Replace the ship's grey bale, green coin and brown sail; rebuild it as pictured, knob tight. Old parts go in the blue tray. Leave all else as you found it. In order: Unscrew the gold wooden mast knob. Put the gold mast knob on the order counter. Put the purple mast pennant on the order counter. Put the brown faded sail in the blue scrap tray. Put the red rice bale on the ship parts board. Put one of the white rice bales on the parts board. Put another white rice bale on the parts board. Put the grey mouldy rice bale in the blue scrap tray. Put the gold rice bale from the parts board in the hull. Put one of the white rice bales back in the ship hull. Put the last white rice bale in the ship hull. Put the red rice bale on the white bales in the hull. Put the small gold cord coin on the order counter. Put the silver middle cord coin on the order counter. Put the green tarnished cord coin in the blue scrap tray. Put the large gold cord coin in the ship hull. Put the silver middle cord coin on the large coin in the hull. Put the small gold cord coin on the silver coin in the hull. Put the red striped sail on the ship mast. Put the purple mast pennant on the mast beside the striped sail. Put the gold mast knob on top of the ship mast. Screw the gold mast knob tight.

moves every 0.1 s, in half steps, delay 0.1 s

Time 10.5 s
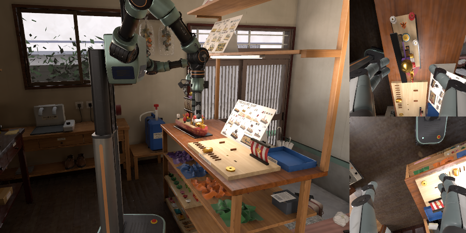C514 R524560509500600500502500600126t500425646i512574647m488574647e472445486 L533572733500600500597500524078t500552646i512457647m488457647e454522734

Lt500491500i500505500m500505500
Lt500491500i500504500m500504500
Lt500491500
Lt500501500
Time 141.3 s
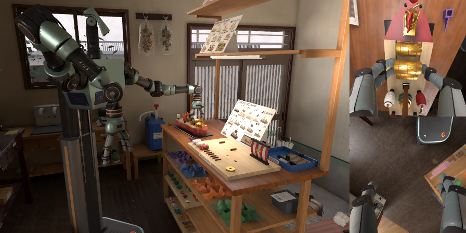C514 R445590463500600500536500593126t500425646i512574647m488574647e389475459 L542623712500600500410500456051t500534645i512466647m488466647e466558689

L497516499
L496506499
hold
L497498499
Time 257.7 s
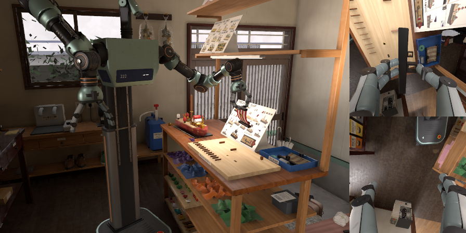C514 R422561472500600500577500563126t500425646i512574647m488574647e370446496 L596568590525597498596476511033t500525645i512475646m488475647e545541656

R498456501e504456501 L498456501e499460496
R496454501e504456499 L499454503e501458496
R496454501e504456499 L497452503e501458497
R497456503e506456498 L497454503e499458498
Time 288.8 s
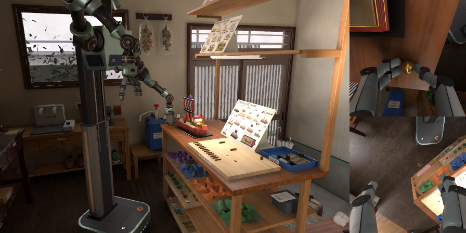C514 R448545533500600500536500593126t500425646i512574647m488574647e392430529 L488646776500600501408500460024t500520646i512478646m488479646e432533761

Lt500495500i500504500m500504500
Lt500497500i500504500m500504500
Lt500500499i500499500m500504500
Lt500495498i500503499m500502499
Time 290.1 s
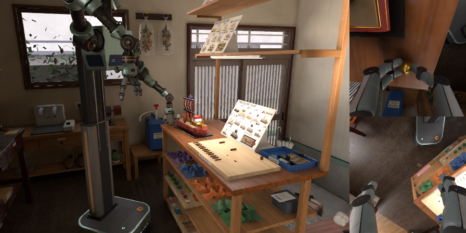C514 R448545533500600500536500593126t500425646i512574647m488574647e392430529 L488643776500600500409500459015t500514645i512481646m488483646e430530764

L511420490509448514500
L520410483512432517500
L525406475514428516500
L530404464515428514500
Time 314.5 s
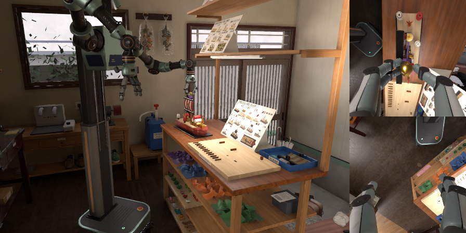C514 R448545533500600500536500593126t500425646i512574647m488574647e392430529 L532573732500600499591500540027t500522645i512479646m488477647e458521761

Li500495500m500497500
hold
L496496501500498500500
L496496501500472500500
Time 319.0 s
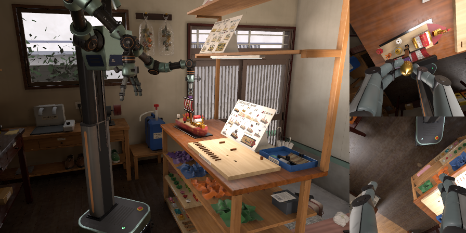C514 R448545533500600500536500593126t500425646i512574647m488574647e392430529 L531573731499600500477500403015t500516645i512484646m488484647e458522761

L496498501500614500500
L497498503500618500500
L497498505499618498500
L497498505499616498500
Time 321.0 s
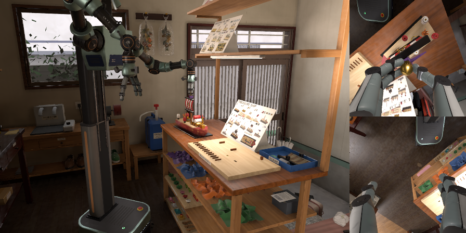C514 R448545533500600500536500593126t500425646i512574647m488574647e392430529 L534573733500600500538500593015t500516645i512484646m488484646e459521761

L497496499500578500500
L497496499500586500500
L497498499500582500500
L497498499500570500500
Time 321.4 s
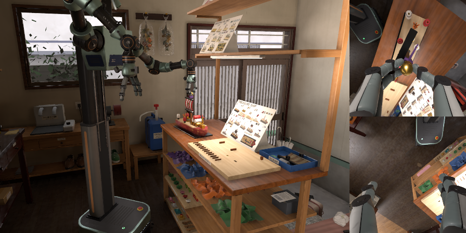C514 R448545533500600500536500593126t500425646i512574647m488574647e392430529 L534573733500600499582500557015t500516645i512484646m488484646e459522760

L497496499500544500500
hold
hold
hold
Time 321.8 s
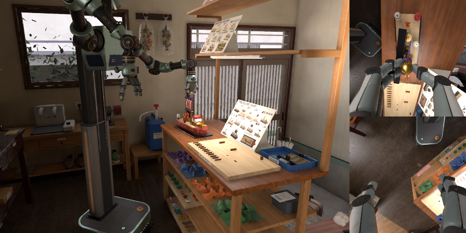C514 R448545533500600500536500593126t500425646i512574647m488574647e392430529 L534573733500600499591501541015t500516645i512484646m488484646e459522760

L498498501500512500500
L498498501500524500500
L496496501499530498500
L496498501499528498500i500511496m500508497
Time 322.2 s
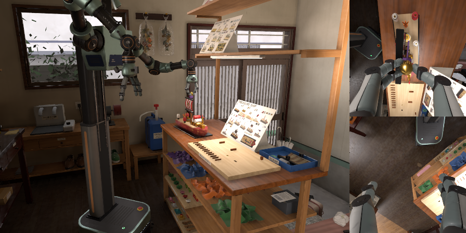C514 R448545533500600500536500593126t500425646i512574647m488574647e392430529 L534573733500600499596500528015t500516645i512482647m488485646e459522760

R496498501 L496498501500518500500
Li500514495m500506498
Lt500492497i500511497m500501500
Lt500490496i500512496m500502500
Lt500492497i500509497
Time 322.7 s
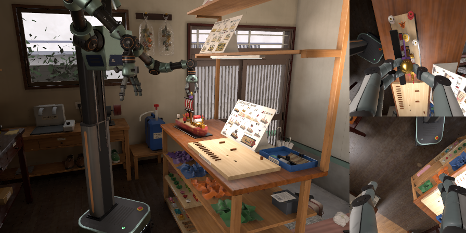C514 R448545533500600500536500593126t500425646i512574647m488574647e391430529 L534573733499600499598501521015t500516645i512482647m488486646e459522760

Lt500497499i500503499m500501499
Lt500501500i500499500m500500499
Lt500502500i500498500m500498500
Lt500503500i500497500m500497500
Lt500504500i500496500m500495500
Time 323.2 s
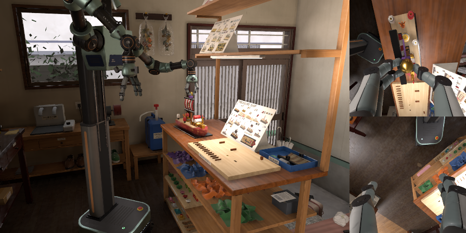C514 R448545533500600500536500593126t500425646i512574647m488574647e392430529 L534573733500600499598501521019t500518645i512479647m488485646e459522760

Lt500512500i500489500m500486501
Lt500515500i500488500m500483501
Lt500513500
Li500495499
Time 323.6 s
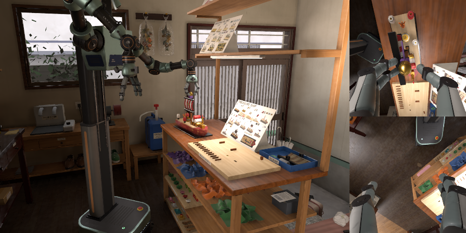C514 R448545533500600500536500593126t500425646i512574647m488574647e392430529 L534573733500600499598501521046t500532645i512468647m488470647e459522760

Lm500496500
hold
hold
hold
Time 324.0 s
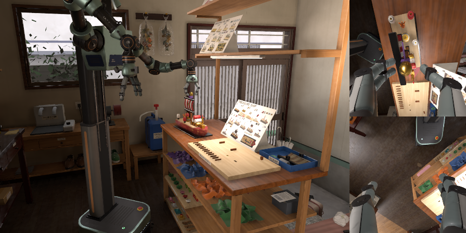C514 R448545533500600500536500593126t500425646i512574647m488574647e392430529 L534573733500600499598501521051t500535645i512466646m488467646e459522760

L498494501
L498474501
L495450497
L486432490
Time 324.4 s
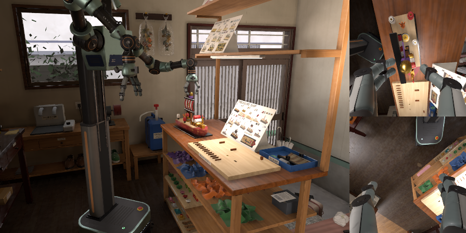C514 R448545533500600500536500593126t500425646i512574647m488574647e392430529 L534568733500600499598500521052t500535645i512466646m488466646e460519761

L475428477
L458432457
L443440439
L437446433
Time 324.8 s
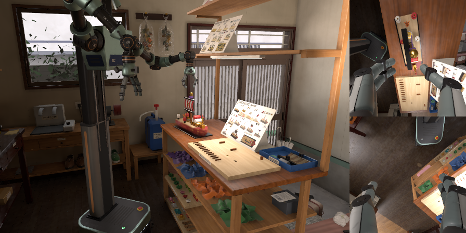C514 R448545533500600500536500593126t500425646i512574647m488574647e392430529 L526554724500600500598500521052t500535645i512466646m488466646e460512766

L440450436
L450458447
L464470462
L481484481
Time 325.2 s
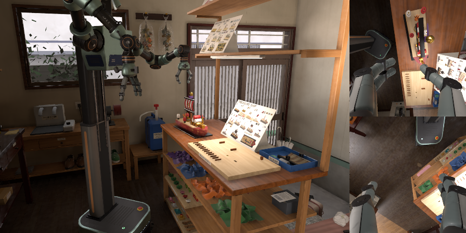C514 R448545533500600500536500593126t500425646i512574647m488574647e392430529 L516546713500600500598500521052t500535645i512466646m488466646e461512765

L492494494500500500500
hold
hold
hold
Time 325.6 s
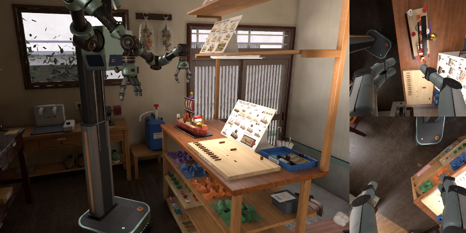C514 R448545533500600500536500593126t500425646i512574647m488574647e392430529 L516545712500600500598500521052t500535645i512466646m488466646e461513765

L496498501
hold
hold
hold
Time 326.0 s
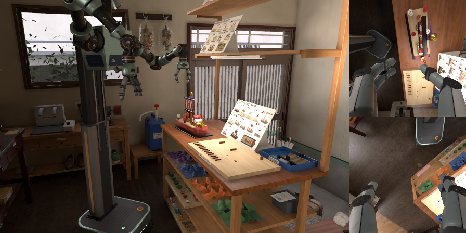C514 R448545533500600500536500593126t500425646i512574647m488574647e392430529 L516545712500600500598500521052t500535645i512466646m488466646e461513765

hold
hold
hold
hold
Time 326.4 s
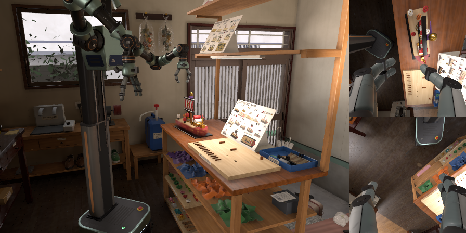C514 R448545533500600500536500593126t500425646i512574647m488574647e392430529 L516545712500600500598500521052t500535645i512466646m488466646e461513765

done
